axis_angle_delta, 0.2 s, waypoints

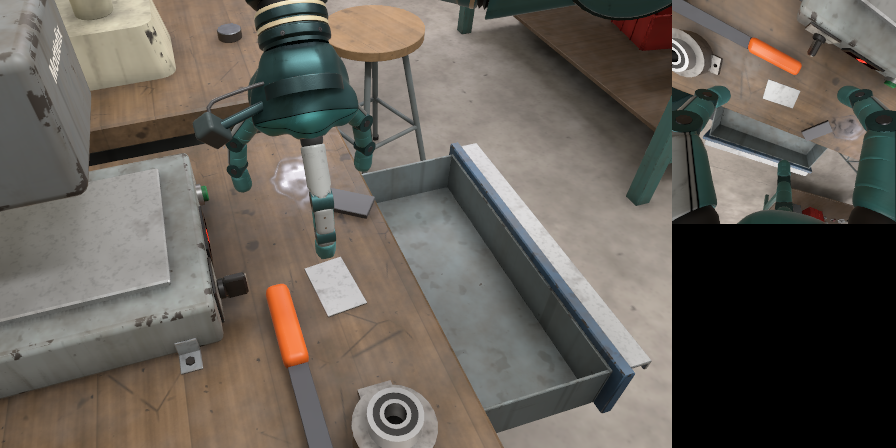R 348 491 163, 0 0 -100, 100 -7 0, 130, tips 0 -73 153, 63 37 153, -63 37 153. Camera -62 574 530, 69 -18 -71, -29 -96 -3

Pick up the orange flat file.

position: -1.3 0.9 -1.9; rotation: -0.04 -0.01 -1.00 15.9; gripper: 10.5; thumb: 0.0 0.9 0.0; index: -1.4 -0.8 0.0; middle: 1.4 -0.8 0.0
